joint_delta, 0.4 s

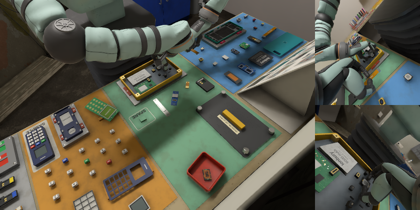R joints 81 17 -88 84 141 -94 -74, 311 42 13, 0 0 -100, -100 2 0, 10, tips 14 23 90, 15 53 92, 6 38 53. L joints 70 75 -85 125 108 -40 -27, 356 155 58, 0 0 -100, 0 100 0, 1, tips 15 -28 91, 16 -46 92, 5 -36 58. Torso joints 240. Base. Camera 771 -242 500, -53 28 -80, 57 82 -9

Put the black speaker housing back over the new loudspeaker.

R517521515514522501523505t500495501i499507500m500500506 L500500500500500500500499t501496498i501504498m500500500 B500500500
